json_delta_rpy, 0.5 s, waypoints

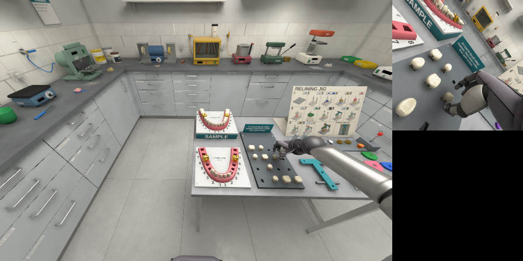R 544 -395 39, 0 0 -100, 100 0 0, 23, tips 13 14 104, 13 64 105, 5 36 62, -8 34 55. Base. Camera 134 -1 566, 74 1 -67, 2 -100 0

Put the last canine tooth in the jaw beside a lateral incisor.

{"arm": {"position": {"x": 0.0, "y": 0.0, "z": -22.0}, "rotation": {"roll": 0.0, "pitch": -0.1, "yaw": 0.0}, "grip": 0.16, "thumb": {"thumb_x": 0.1, "thumb_y": 7.2, "thumb_z": 0.0}, "index": {"index_x": 0.1, "index_y": -9.0, "index_z": 0.0}, "middle": {"middle_x": 0.0, "middle_y": 0.0, "middle_z": 0.2}, "ring": {"ring_x": 0.0, "ring_y": 0.0, "ring_z": -0.2}}, "base": {"forward": 0.4, "left": -0.3, "turn_left": 0.0}}
